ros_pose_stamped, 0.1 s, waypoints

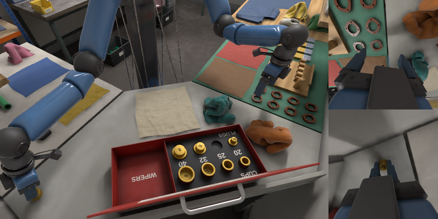R 386 -806 42, 5 -36 -93, -99 -12 0, 23. L 630 100 106, 0 0 -100, 0 -100 0, 94. Base. Camera 782 -570 625, -50 40 -77, 64 77 -2
right_pose: {position: {x: 0.3856, y: -0.8057, z: 0.0423}, orientation: {x: 0.736, y: -0.652, z: 0.138, w: 0.120}}
right_gripper: {position: 0.0230}
left_pose: {position: {x: 0.6300, y: 0.1002, z: 0.1056}, orientation: {x: -1.000, y: 0.000, z: 0.000, w: 0.000}}
left_gripper: {position: 0.0940}
base: {forward: 0.0000, left: 0.0000, turn_left: 0.000}

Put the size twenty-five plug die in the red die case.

right_pose: {position: {x: 0.3888, y: -0.7992, z: 0.0766}, orientation: {x: 0.736, y: -0.652, z: 0.138, w: 0.120}}
right_gripper: {position: 0.0002}
left_pose: {position: {x: 0.6302, y: 0.1005, z: 0.1061}, orientation: {x: -1.000, y: 0.000, z: 0.000, w: 0.000}}
base: {forward: 0.0001, left: 0.0000, turn_left: 0.000}
